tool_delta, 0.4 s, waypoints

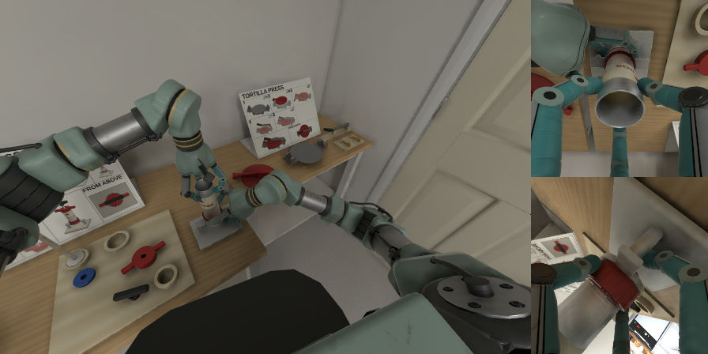R -156 524 366, -78 62 6, 25 39 -89, 61, tips 0 -32 144, 31 18 147, -38 27 148. L -168 395 360, 1 100 0, -43 0 -90, 45, tips 0 31 146, 26 -14 145, -26 -15 145. Base. Camera 576, 0 69 72, 100 0 0

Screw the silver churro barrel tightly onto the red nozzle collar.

R499503499500500500485t500519493i499501500m513487498 L498500501499500565485t500485494i484510493m517512492 B500500500
